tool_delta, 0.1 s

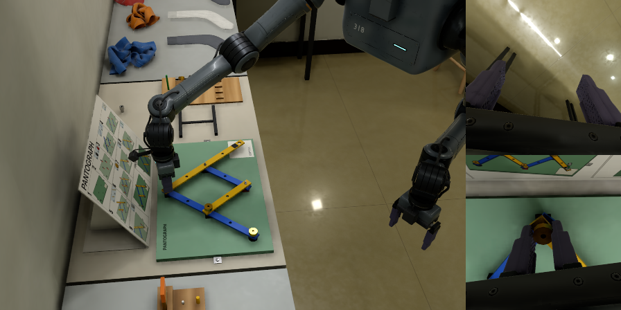R -213 1160 1131, 0 100 0, -26 0 97, 24. L 475 1092 882, 0 100 0, 65 0 -76, 94. Base. Camera 1220, 0 67 74, 100 0 0

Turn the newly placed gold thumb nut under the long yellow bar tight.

R500500500500500502476 L500500500
